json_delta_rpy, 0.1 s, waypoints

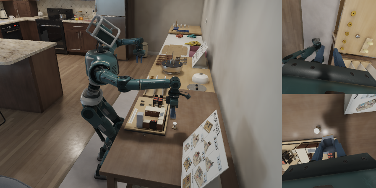R 516 -545 155, 1 0 -100, -13 -99 -1, 36. L 350 362 188, -1 1 -100, 95 -32 -1, 30. Base. Camera 252 -1637 855, 5 89 -46, 100 -5 1

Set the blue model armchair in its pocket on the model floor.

{"right": {"position": {"x": -29.7, "y": 60.9, "z": 2.7}, "rotation": {"roll": -0.2, "pitch": 0.1, "yaw": 30.8}, "grip": 0.27}, "left": {"position": {"x": 0.6, "y": -0.2, "z": -0.3}, "rotation": {"roll": -0.2, "pitch": -0.1, "yaw": 0.2}}, "base": {"forward": 0.3, "left": -0.1, "turn_left": 0.0}}
